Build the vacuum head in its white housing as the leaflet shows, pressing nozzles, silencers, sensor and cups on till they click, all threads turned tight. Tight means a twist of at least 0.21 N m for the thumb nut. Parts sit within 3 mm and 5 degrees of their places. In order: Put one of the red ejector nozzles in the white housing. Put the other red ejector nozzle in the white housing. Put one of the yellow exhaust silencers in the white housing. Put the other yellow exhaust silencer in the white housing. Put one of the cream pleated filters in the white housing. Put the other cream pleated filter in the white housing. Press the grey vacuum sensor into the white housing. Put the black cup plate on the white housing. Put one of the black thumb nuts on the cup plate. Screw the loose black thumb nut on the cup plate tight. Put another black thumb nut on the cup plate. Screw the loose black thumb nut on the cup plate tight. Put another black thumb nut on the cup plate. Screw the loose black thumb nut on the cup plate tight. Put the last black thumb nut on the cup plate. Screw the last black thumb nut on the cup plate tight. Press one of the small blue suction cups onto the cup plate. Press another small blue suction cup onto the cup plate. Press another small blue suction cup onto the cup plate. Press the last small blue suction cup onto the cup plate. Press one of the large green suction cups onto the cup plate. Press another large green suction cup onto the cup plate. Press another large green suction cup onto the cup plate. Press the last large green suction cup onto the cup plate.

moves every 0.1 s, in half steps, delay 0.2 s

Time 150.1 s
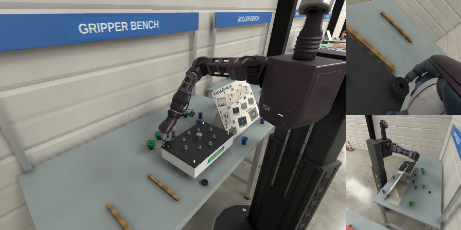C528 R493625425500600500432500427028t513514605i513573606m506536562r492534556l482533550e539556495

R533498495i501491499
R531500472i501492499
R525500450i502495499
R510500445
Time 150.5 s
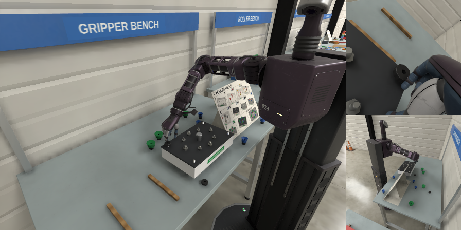C528 R497625429500600500431500428023t513514605i512562605m506536562r492534556l482533550e543555498

R489502456i500508502
R474504477i500511502e477498483
R467504503i499511502e488490492
R472500525i499508501e504490504
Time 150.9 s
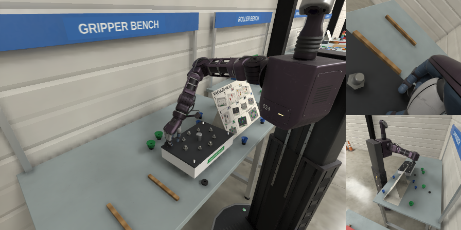C528 R497625419500600500431500427021t513514605i514560605m506536562r492534556l482533550e538557494

R482500543i498504500
R495500545
R512500537i499493500
R525500518i500490500
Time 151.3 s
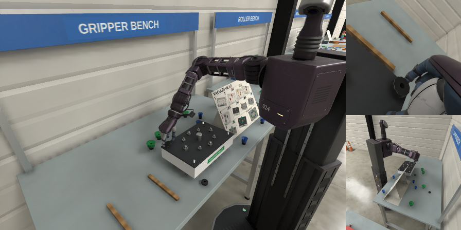C528 R493625425500600500431500427028t513514605i513574606m506536562r492534556l482533550e539555495

R532500493i501490500
R530500470i502492499
R525500450i502495499
R510502445
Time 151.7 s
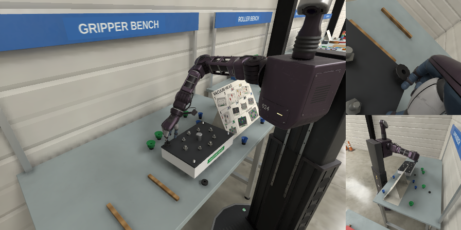C528 R497625429499600500430500428023t513514605i512562605m506536562r492534556l482533550e543554498

R489504456i500508502
R473504479i499511502
R467502505i499509501
R475500526i499507501
